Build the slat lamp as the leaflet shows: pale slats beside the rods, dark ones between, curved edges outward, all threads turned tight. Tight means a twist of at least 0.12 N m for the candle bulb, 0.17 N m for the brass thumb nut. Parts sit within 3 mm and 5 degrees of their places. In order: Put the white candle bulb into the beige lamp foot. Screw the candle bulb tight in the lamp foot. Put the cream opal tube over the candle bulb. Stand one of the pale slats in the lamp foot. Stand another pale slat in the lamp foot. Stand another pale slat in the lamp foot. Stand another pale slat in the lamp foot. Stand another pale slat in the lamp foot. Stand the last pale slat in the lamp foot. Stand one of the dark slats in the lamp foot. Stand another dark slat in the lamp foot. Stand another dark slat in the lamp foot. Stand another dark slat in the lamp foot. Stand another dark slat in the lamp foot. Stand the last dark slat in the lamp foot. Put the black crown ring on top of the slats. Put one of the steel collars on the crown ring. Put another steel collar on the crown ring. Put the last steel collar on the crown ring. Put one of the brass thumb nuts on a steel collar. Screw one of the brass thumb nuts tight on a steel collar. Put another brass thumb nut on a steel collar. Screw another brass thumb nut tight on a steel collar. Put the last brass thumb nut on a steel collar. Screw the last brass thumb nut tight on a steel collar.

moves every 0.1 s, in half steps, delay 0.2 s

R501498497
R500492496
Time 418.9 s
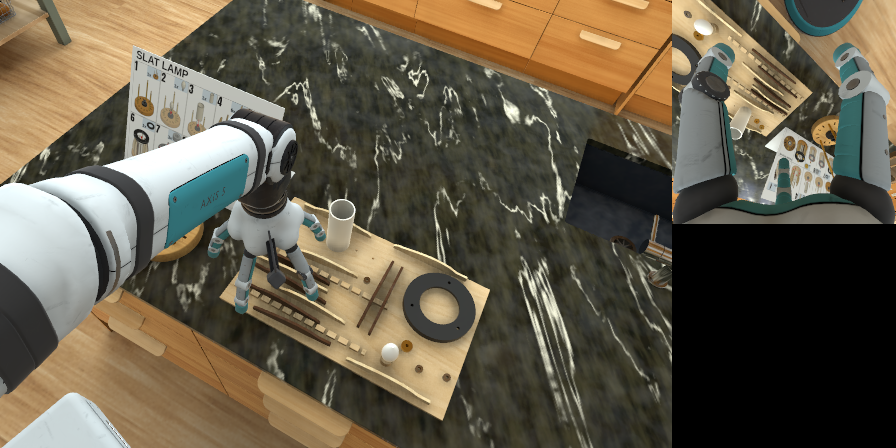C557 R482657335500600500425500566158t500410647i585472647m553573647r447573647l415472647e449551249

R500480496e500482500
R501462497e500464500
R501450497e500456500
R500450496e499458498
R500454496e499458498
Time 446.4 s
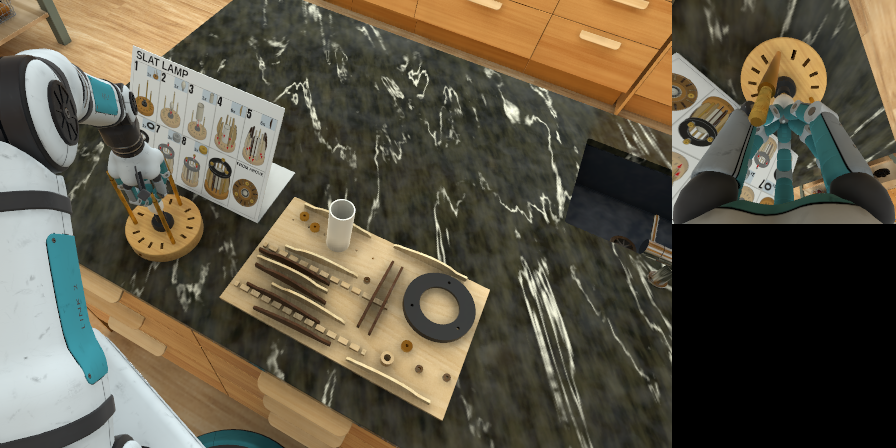C557 R409702397500600500425499566012t500486647i513496646m508511647r492512647l487495647e430574320

R501504493500610500500
R501504493498608501500r500497500l503500499
R502506495498608501500t500502500i499502500
R502506495500610500500r500496499
R501504493500610500500m498499500l503501499
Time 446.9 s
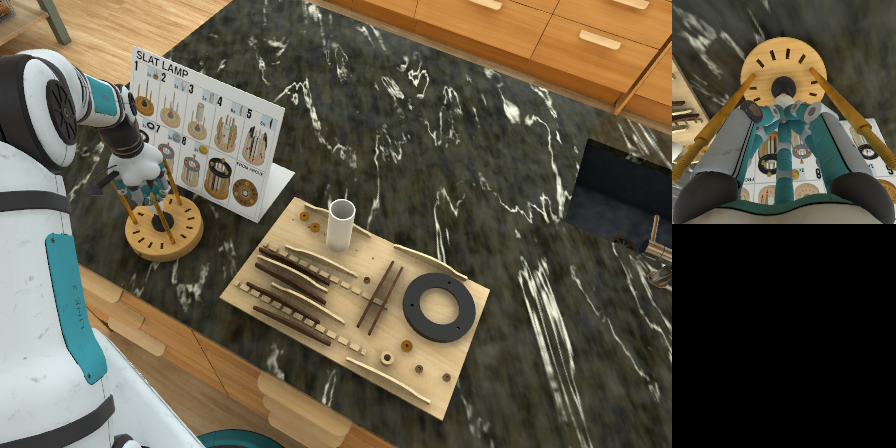C557 R409702397500600501514499599011t500486647i513496647m509511647r493511647l487494647e430575320

R501506493500610500500t500502498m497499499l503501498
R501506493498608501500l503501498
R501506493498608501500r499496498l503501498
R501506493500610500500t500502499i498501499
R501504493499610498500l503502498
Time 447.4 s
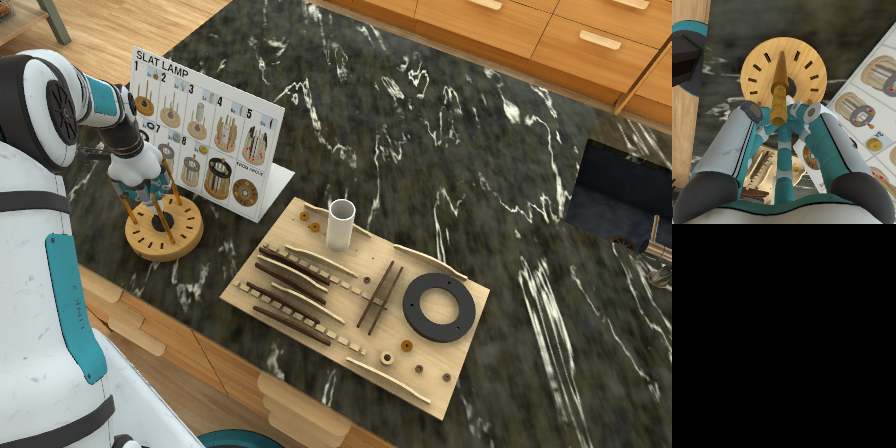C557 R409702397500600501591500542011t500487646i513496647m508511647r493511647l487495647e430575320

R501504493500610500500
R501506493500608500500
R503504492498608501500m496499498
R501504493498610501500
R501506493500608500500i498502498
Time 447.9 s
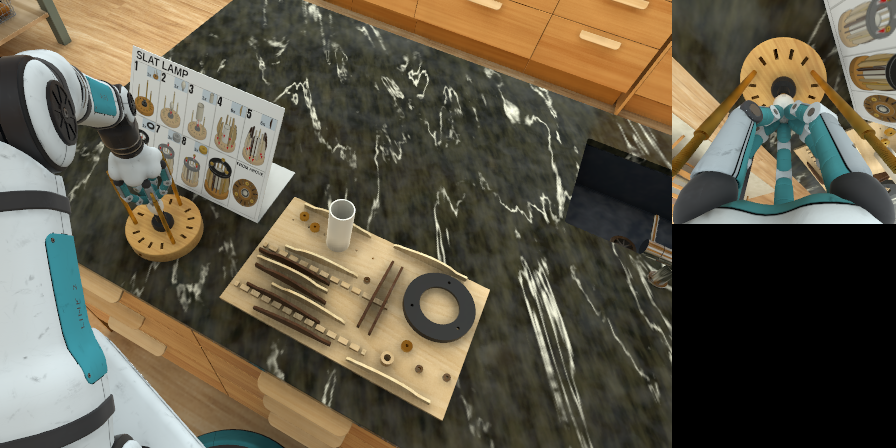C557 R409703397500600500585500447011t500487646i513495647m508510647r492511647l487495647e430575320

R501504493500574500500l503502498
Rr500496499
Rt500503500l503503499
R501504493499502498500i498503499
Rt500503499r501497499
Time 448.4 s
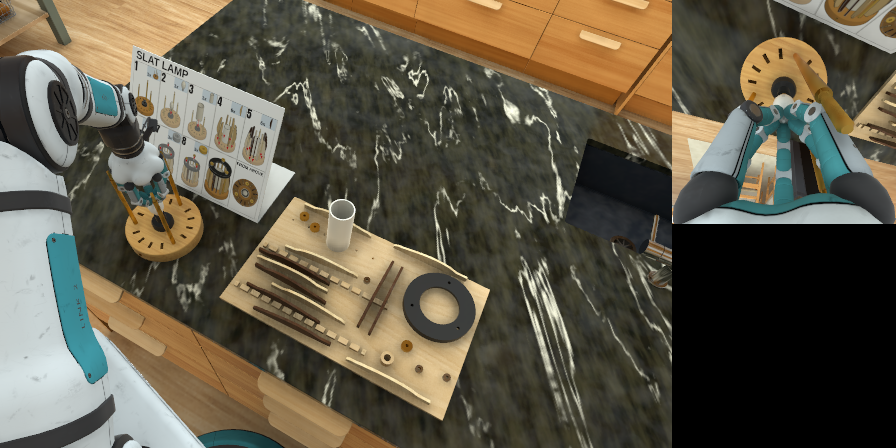C557 R409703397500600500547500412011t500487647i513496646m508510646r492510647l487495646e430575320

Rl504503498
Rm497499499r501497498
R501496493t500500499i500501499m498501499r499499498l501502498
R503486492t500499499
R501486493i501500499m499502499r499500499l500501498
R500490496500498500500t500498499i502499500m502501500r499502500l498499500
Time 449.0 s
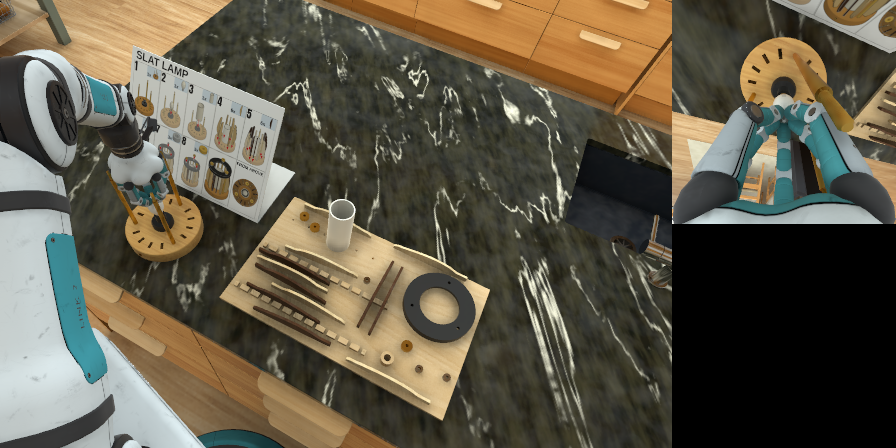C557 R409702397501600500546500411011t500487647i513497646m507511647r492510646l488496647e430575320

R501496497500464500500t500498500i502498501m503501501r500502501l498499501
R501498497500422500500
R501498497500400500500t500499501r500501501
R501496497500394500500
R501496497500394500500
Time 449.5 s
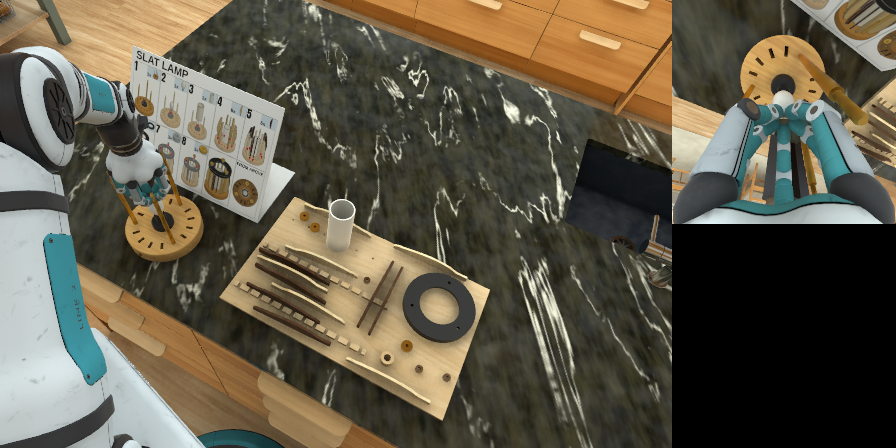C557 R409701396501600500575499434015t500485646i514495646m509512646r491512646l486496646e430574319

R501498497498394501500
R501498497498392501500
R501498497500392500500
R498498496501394502500t500503500i498501500m499498500r501498500l502500500
R498498496500394500500t500504498i495502497m497496497r503496497l505501497
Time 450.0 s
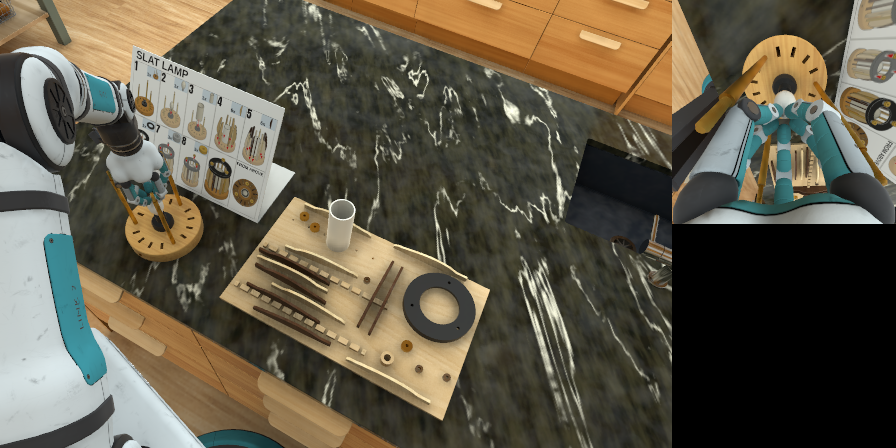C557 R409701396500600500596500528015t500484647i514495646m509512647r491512646l486496646e430573319

R501498497500394500500t500502500i498501500m499498500r501498500l502500500
R501498497500392500500t500503498i495501497m497496497r503496497l505502497
R501498497500392500500t500500501i501500501m500500501r500500501l499500501
R500496496500394500500t500503499i496501498m498497498r502497498l504501498
R500496496500394500500t500502499i498501499l502501499
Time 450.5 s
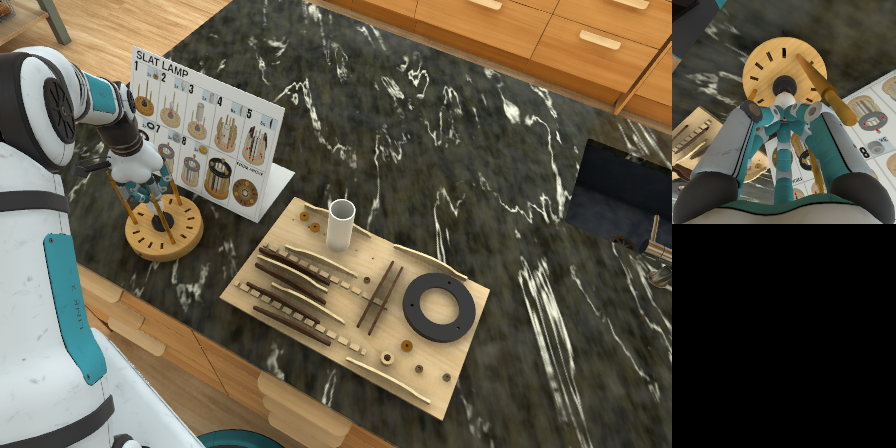C557 R409701396500600501529500596009t500487646i511496645m507510645r493510645l489496645e430573319

R500498496500394500500t500499500i501500501m500500501r500501501l499500501
R501498497500392500500
R501498497500392500500t500499501
R501498497500394500500
R500498496500394500500
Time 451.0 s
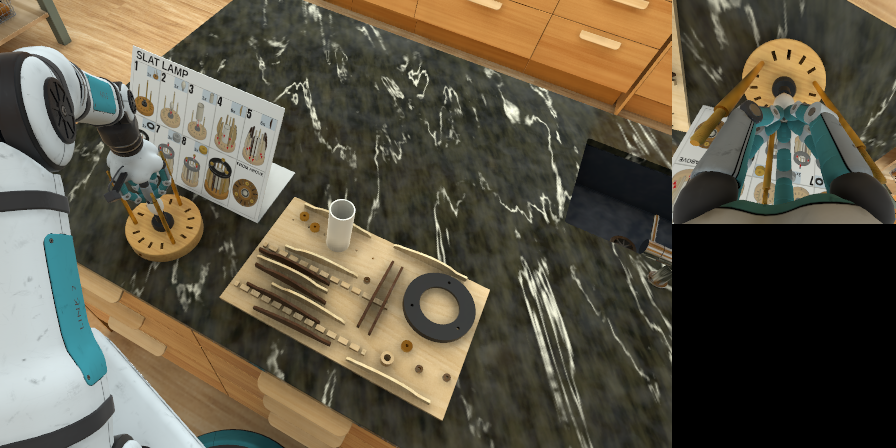C557 R409701396499600500435499576011t500487646i512496646m508511647r492511647l488496647e430573319

R500498496500392500500
R501498497500392500500
R501498497500394500500
R501496497500394500500
R498496496502392499500
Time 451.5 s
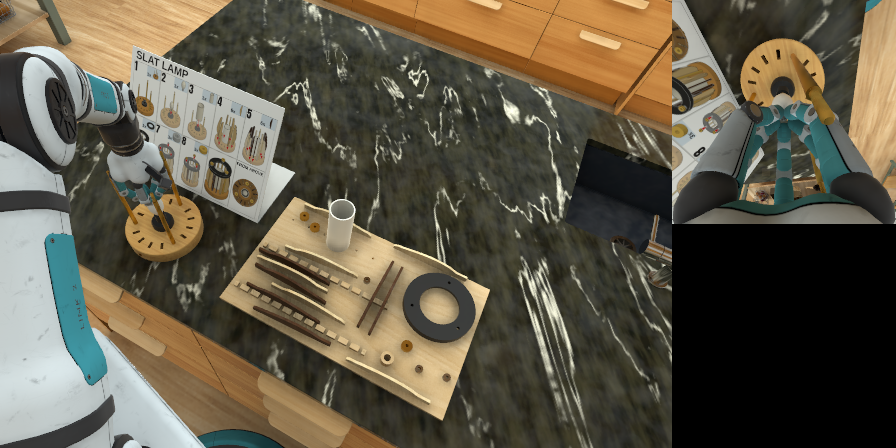C557 R409701396499600499401499487011t500487647i513496647m508511647r492511647l487496647e430574320

R498498496502392499500
R501498497500394500500
R501498497500394500500
R501498497500394500500
R500500496500414500500
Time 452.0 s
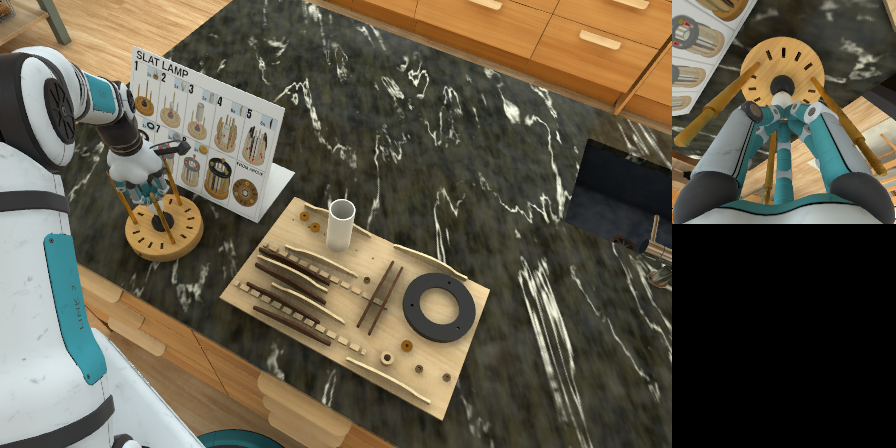C557 R409701396500600499457500410011t500487647i513496647m508511647r492511647l487496647e430574320

R501506497500454500500
R501510497
R501510497
R500508496
hold
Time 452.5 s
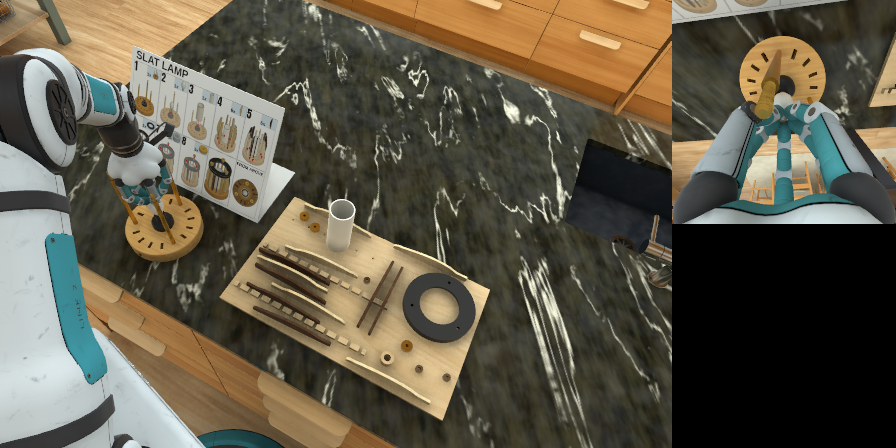C557 R409702397500600500506500400010t500487646i513496647m508511647r492511647l487496647e430575320

Rl500499500
hold
Ri499499500m500500499
R502506495500520500500r500499499
R502506495500562500500
R502506495498596501500
R502506495498608501500t500498501l500498501
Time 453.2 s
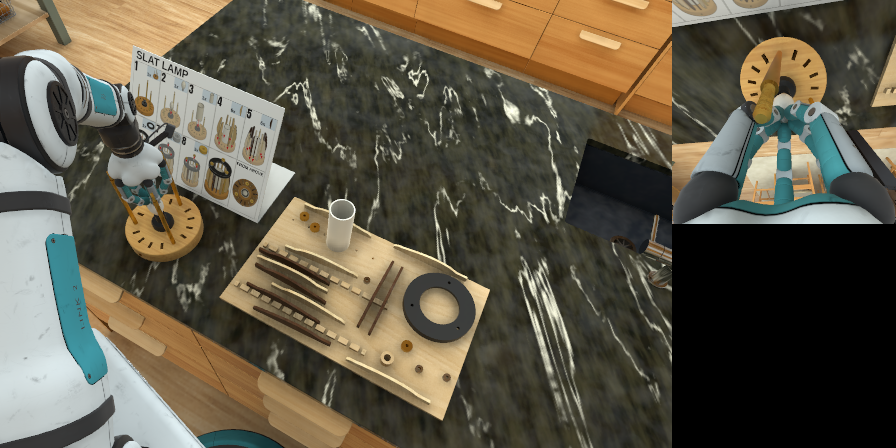C557 R409702397500600500495500400010t500488646i513496647m508511646r492511647l488497646e430575320

R503506492500610500500r500499500
R501506493500610500500m499499500
R501504493498608501500r500498500l502499500
R502504495498608501500i500501500
R502506495499610498500t500501500i500502500
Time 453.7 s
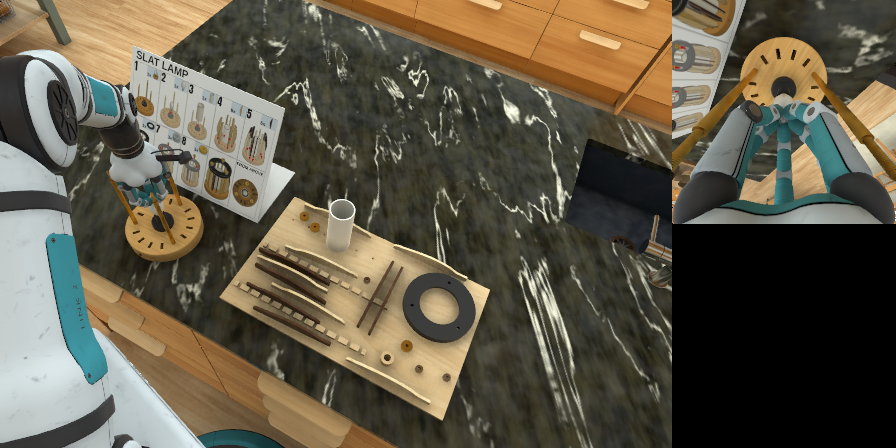C557 R409703397500600500414500449011t500486647i512495647m508511646r492511646l486496647e430575320

R502506495499610498500
R501504493500610500500
R503506492498610501500t500501500i499502500l503499499
R502506495498608501500
R502506495500608500500t500502499l503498498
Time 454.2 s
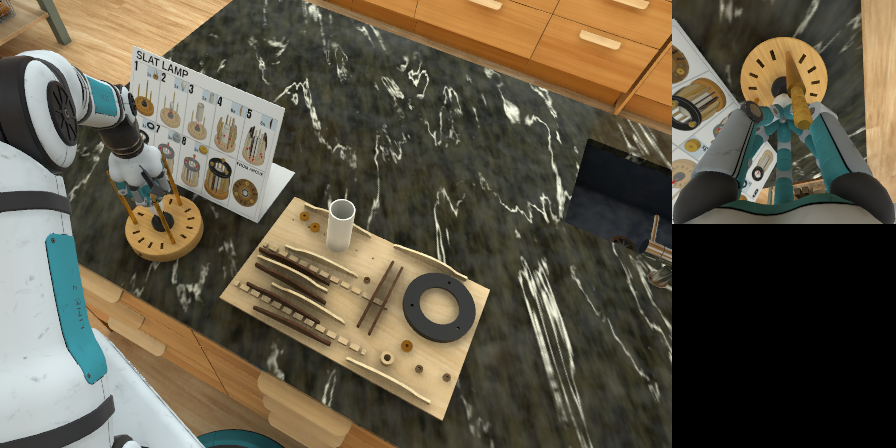C557 R409703397500600501410500544011t500486647i513495647m508511647r492511647l486496648e430575320

R501506493500610500500i499502499
R501506493500610500500m498500500
R501506493500610500500l504498499
R501504493500610500500r500497499
R502504495498610501500m498499499
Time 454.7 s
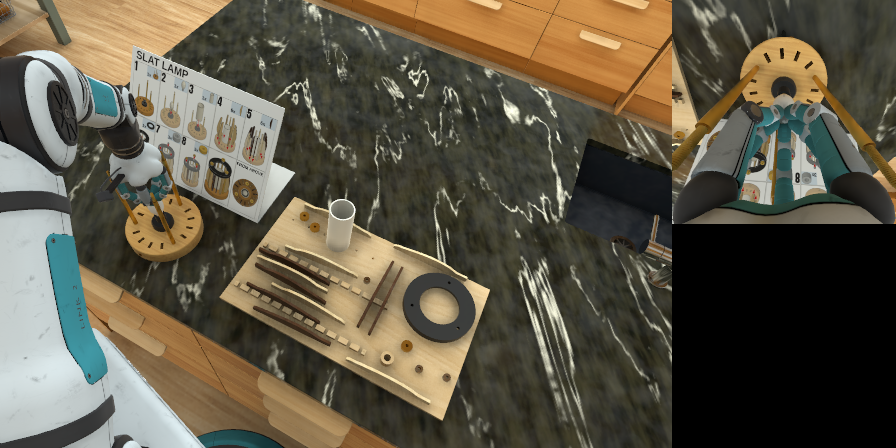C557 R409703397500600501488499599011t500487647i513496647m508511647r492511647l487495647e430575320

R502506495498608501500t500502499
R504506494500608500500r500496499
R503504492500610500500i498501499l503500499
R501504493500610500500m498499499
R501506493500610500500r499496499l503501499
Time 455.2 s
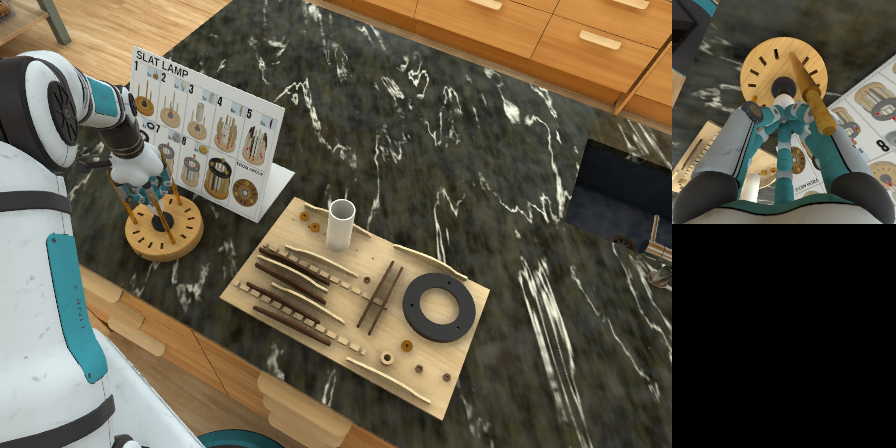C557 R409703397500600501577499564011t500487647i513496647m508511647r493511647l488495647e430575320

R501506493500608500500l503501498
R501504493500608500500i497501498
R501504493500610500500t500502498m497498498
R501504493498610501500r499496498
R501504493498610501500i497502498l502501498
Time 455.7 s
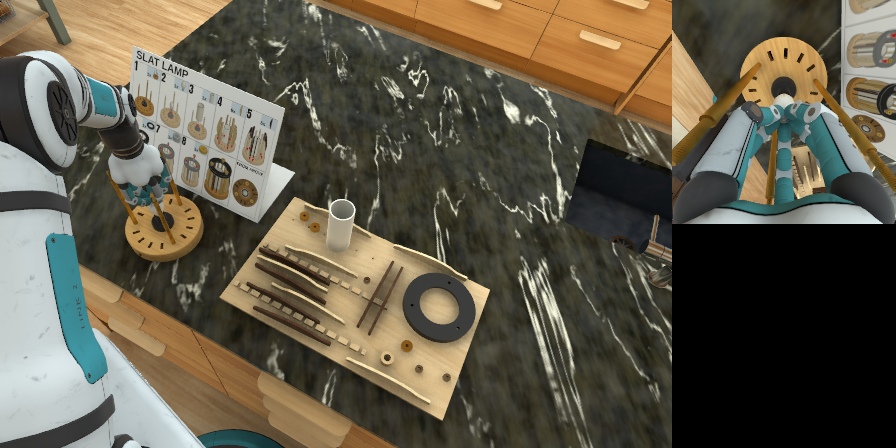C557 R409703397500600501598500480011t500487647i513496647m508511647r493511647l488495647e430575320

R501504493500602500500t500503499
R501504493500564500500l503502499
R501504493499524498500i496502498m497498498r503496498l504502498
R501504493499506498500t500505497i492503496m495494496r505494496l508503496
hold
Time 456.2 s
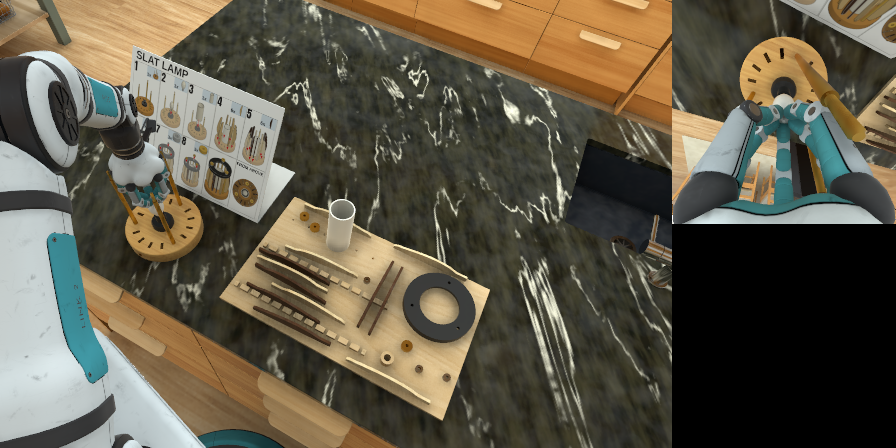C557 R409703397500600500547500412011t500486647i513495646m508510646r492510646l487495646e430575321

Ri493503496l507503496
R501502493t500503498i495502497m496496497r503496497l505502497
R501492493t500501499i498501499m499499499r501499499l502501499
R501484493t500500501i501500500m500501500r500501500l499500500
R502486495t500499500m501501500
R501492497500494500500t500498501i502500501m501502501r498502501l498499501
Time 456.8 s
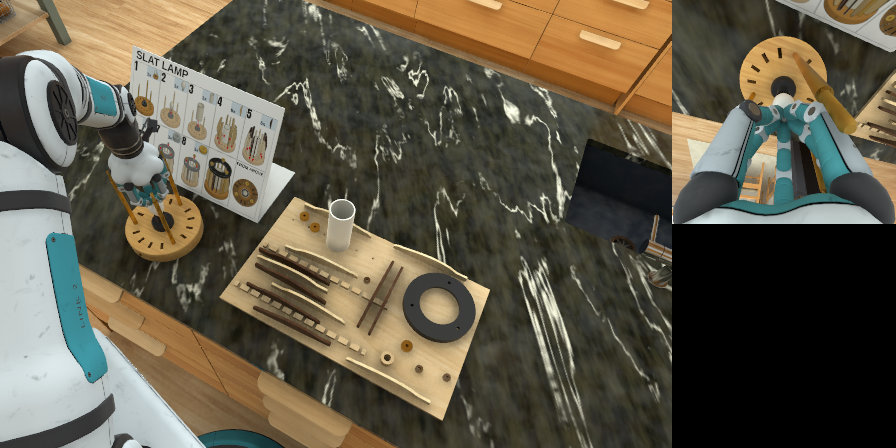C557 R409702396501600500546500411009t500487646i512495646m508509645r493510645l489496646e430574320

R501496497500456500500i502500500m501502501r498502501l498500500
R501498497500416500500
R501498497500398500500i501500500l499500500
R501498497500394500500m500501500
R500498496498392501500
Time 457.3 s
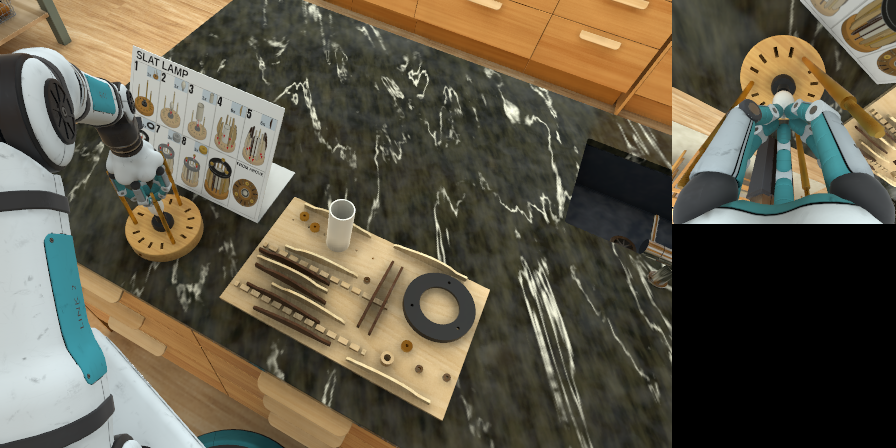C557 R409701396501600500584499445014t500485647i514495646m509512646r491512647l486495646e430574320

R500498496498392501500
R501498497500394500500
R501496497501394502500
R501496497500394500500
R501498497500394500500
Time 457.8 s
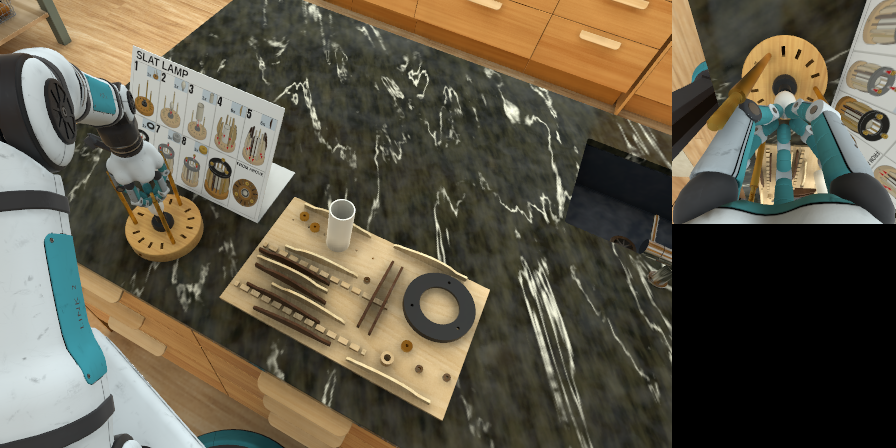C557 R409701396500600500591500541014t500485647i515495647m509512646r491512647l486495646e430574320

R498498496500392500500
R500498496500392500500
R500498496500394500500
R501498497500394500500
R501498497500392500500
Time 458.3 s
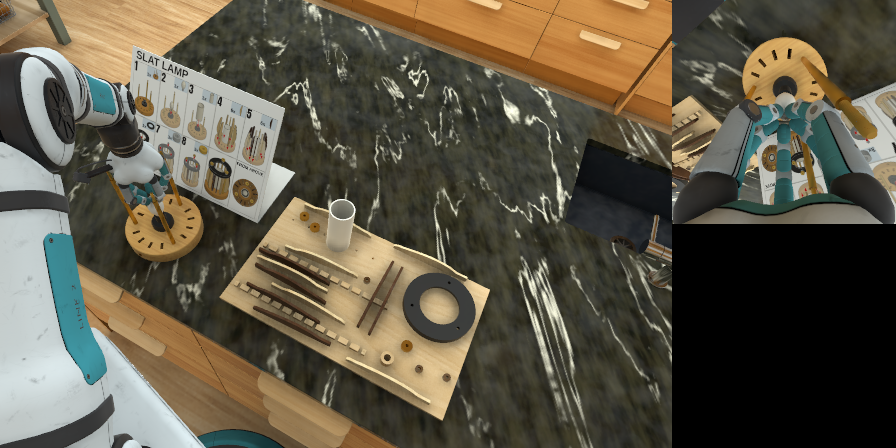C557 R409701396500600501516499599014t500485647i515495647m509512646r491512647l486495646e430574320

R501498497500392500500
R501498497500394500500
R501496497500394500500
R500498496500392500500t500499500
R500498496500392500500
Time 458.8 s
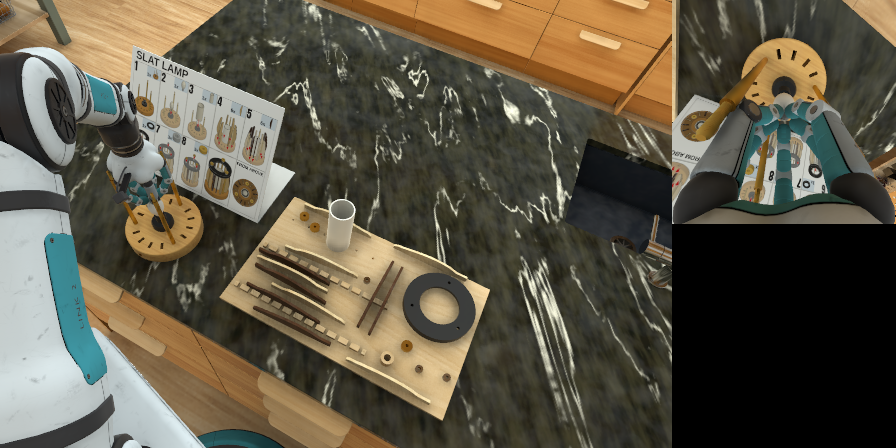C557 R409701396500600500426499567014t500485647i515495647m509512646r491512647l486495646e430574320

R500498496500394500500
R499496498500394500500
R499496498500394500500
R501498497500392500500
R501498497500392500500
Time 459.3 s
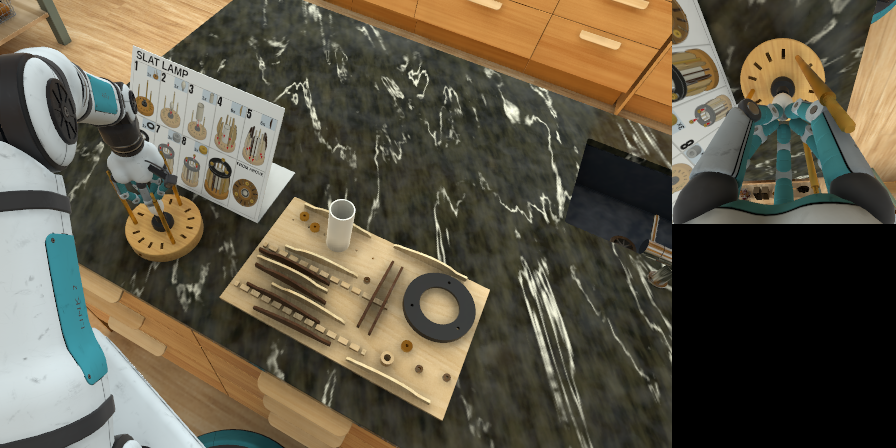C557 R409701396499600499403499474015t500484647i515495647m509512646r491512647l486495646e430574320

R501498497500394500500
R500498496500394500500
R500498496500392500500
R500498496500394500500
R501504497501422502500
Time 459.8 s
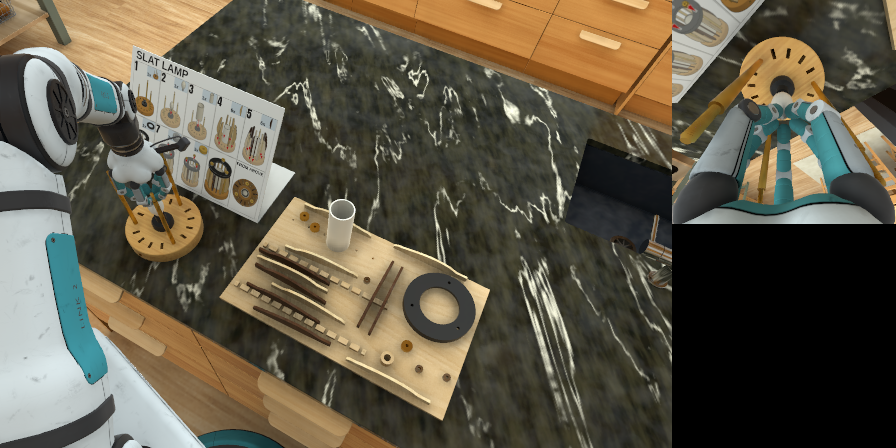C557 R409701396500600499470499405015t500484647i515495647m509512646r491512647l486495646e430574320

R501514497501464502500
R501522497
R500524496
R501522493l499500500
R501518493499500498500
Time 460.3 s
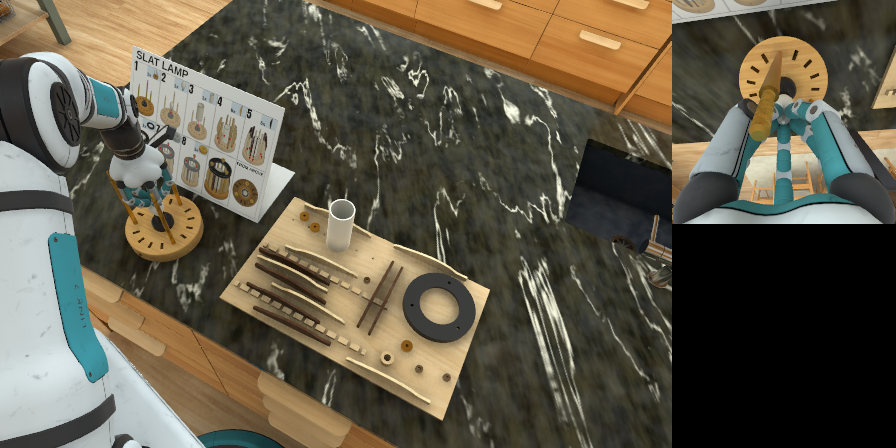C557 R409704397500600500505500400015t500484647i515495646m509512646r491512647l486495646e430576321

R501518493l500500501
Rl500500501
hold
R501518493498528501500t500501500m500500501
R503518492498572501500
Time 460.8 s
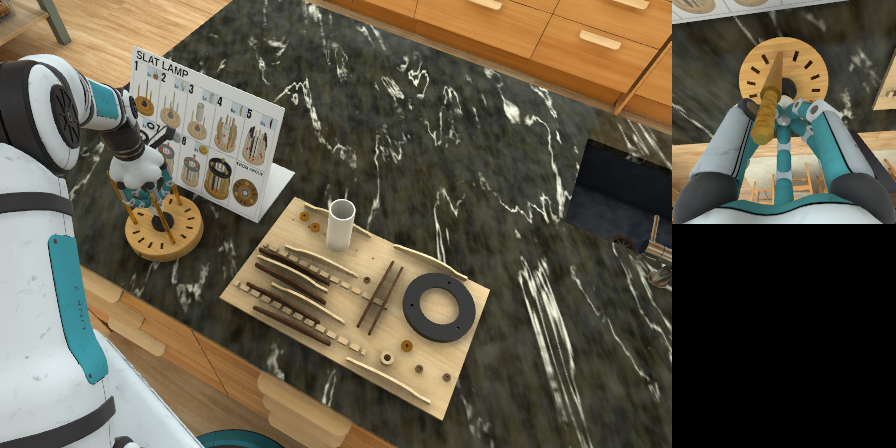C557 R409705397500600500506500400015t500484647i515495646m509513646r491513647l485495647e429576321

R503518492500600500500
R501518493500608500500
R501516493498610501500
R503516492498610501500l501499500
R503516492498610501500
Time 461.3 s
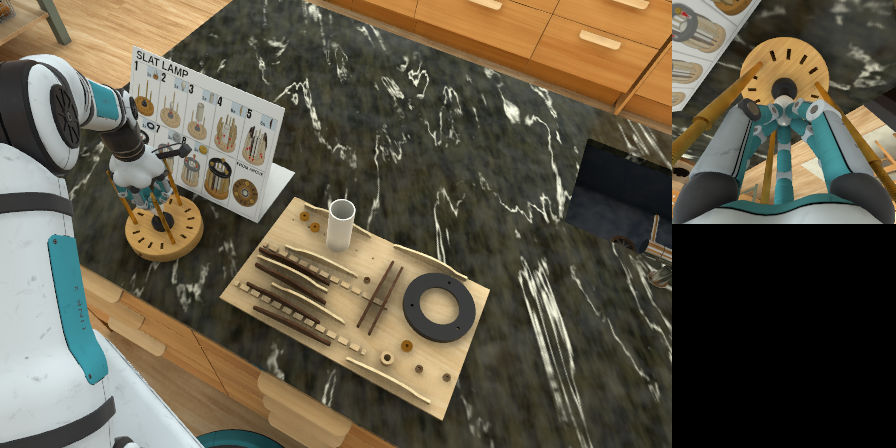C557 R409705397500600501430500428016t500484647i515495646m510513647r491513647l484495647e429576321

R501516493498608501500l502499500
R503516492498608501500i499500501
R503516492497610499500m499500500r500499500
R501516493497610499500
R501516493498610501500
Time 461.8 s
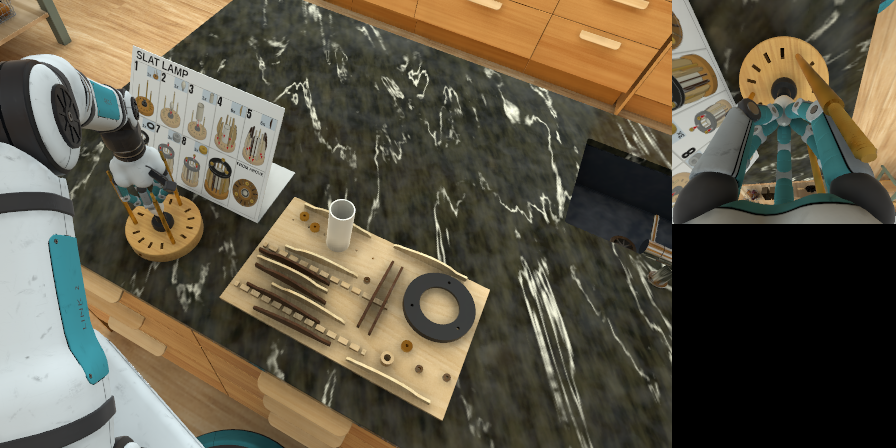C557 R409705397500600500402500520016t500484647i515495647m509513647r491513647l485495647e430576321

R503516492500610500500
R503516492500610500500i499500500
R501516493498608501500t500501500i498500499m499499499r500498500l503499499
R501516493498608501500
R503516492500610500500
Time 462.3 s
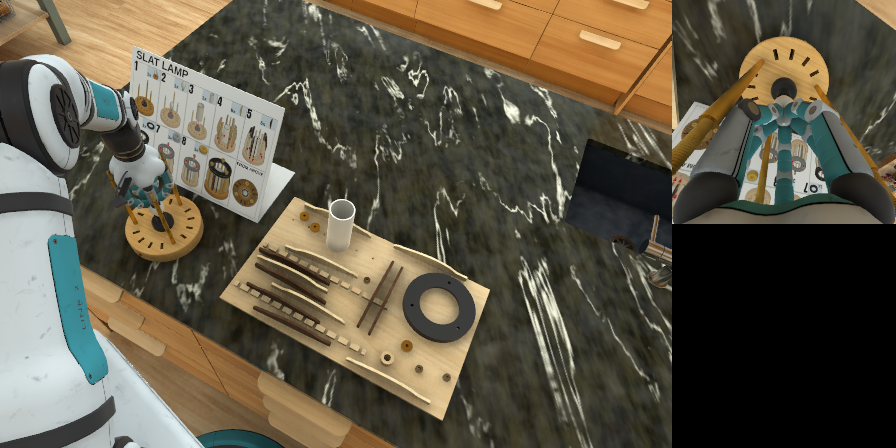C557 R409705397500600501463499593017t500484647i514493647m510513647r492514647l484497647e430576321

R501514493500610500500i500504499m496500499r498496499l504496499
R501514493498610501500t500503499r497495499l505495499
R502512495498610501500m494501499
R503512492500610500500i499506499r497493498
R503512492500592500500t500504498i499507499m493501499r496492498l507494498
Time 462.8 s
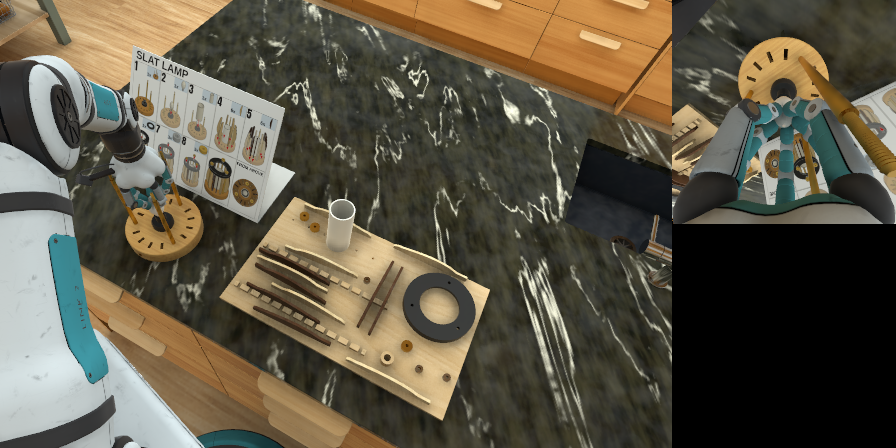C557 R409706397500600501558500582019t500483648i515491647m513512647r493516647l483498647e429577321

R501510493498564501500i499508499m492501499l507493498
R504510494498546501500t500505498i499508499r496490498l508494498
R504510494500540500500t500505497m490501498l508495497
R503510492499538498500i497507498m489501498r497489497
R504510494497538499500
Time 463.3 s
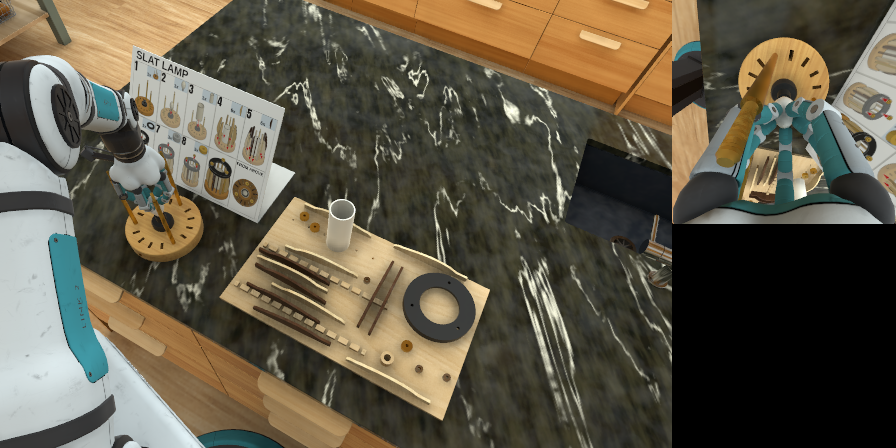C557 R409706397500600501593500537020t500483647i517495647m513512647r489515648l484493648e429576321

R504510494498538501500i496506498m488500497r501490496l507500497
R504510494500538500500t500505498m488500497r503491496
R503510492500538500500i495505498m487499497l507501497
R503510492500538500500i495505497m487499496r503490496l507502497
R502498499500492500500i494505496m488497495r504491495
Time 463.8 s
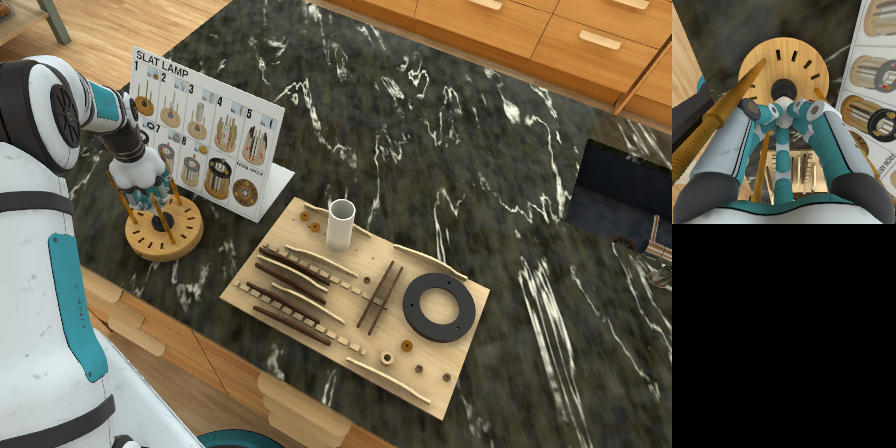C557 R409706397500600501600500506019t500484647i517495648m511515648r487513648l486491647e429576321

Ri493506496r505491496l506503497
R501500497t500505497m489495494r506492495l506504496
Ri493504496m491495495r507492495
Rm492494495r508492494l506505496
R501496497t500503497i495503496m493495495r507494494l504505496
R503482496m495495495l503506496
R503460496m496494495r508495494
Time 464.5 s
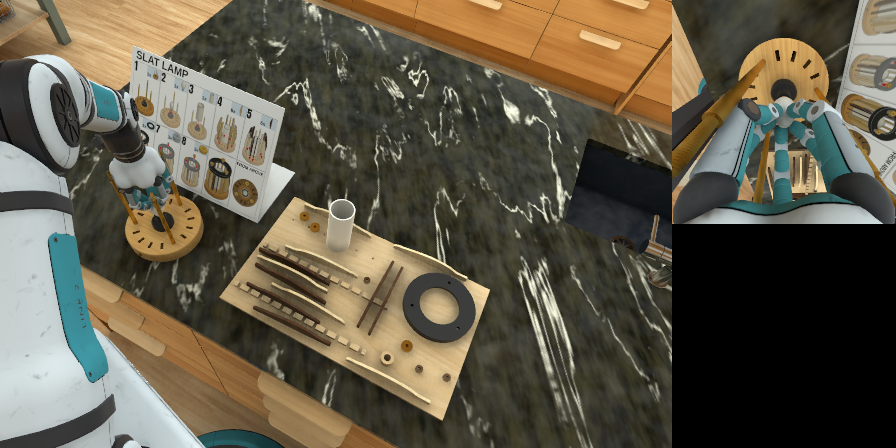C557 R409705397500600501600500510019t500484647i516496647m504518647r487512647l486491647e430576321

R501432497i495501497m502497499r506498497l501505498
R500410496t500498501i502497501m505501502r501504501l497501501
R500390496t500496503i504496503m505502503r499506503l496500503
R501378497m505501502l496499503
R501372497497502499500i503498502m504499501
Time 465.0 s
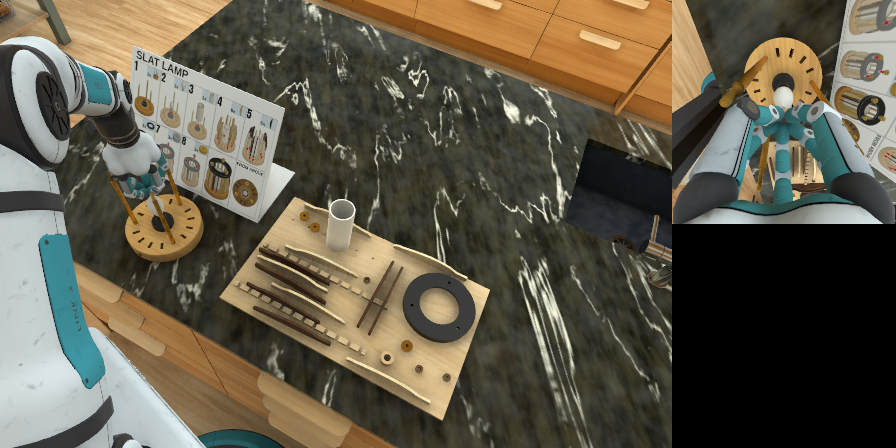C557 R409690397500600501600500509013t500486645i513497644m505515645r491510644l487496644e431566314

R501384497t500499500
R501436497
R499494498
R499542498
R499560498
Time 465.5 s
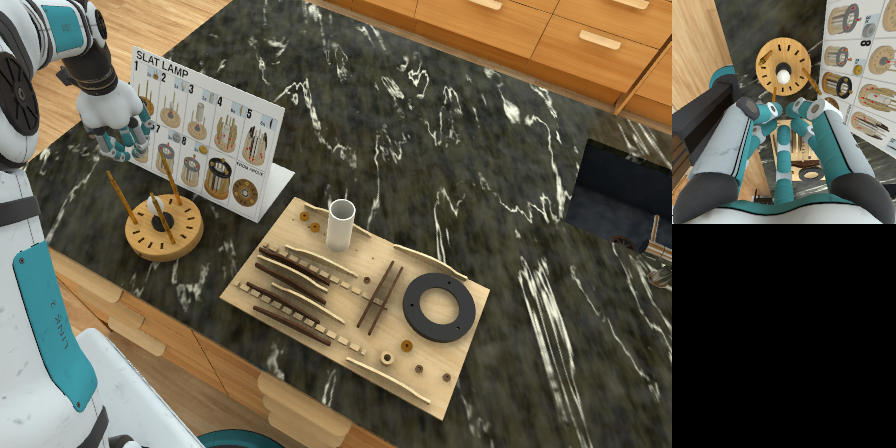C557 R409665397500600501600500508018t500482647i516495647m510514646r490514646l484495647e433558307

R503542496
R503512496
hold
hold
Ri501499500m501501501r499501501l499499500
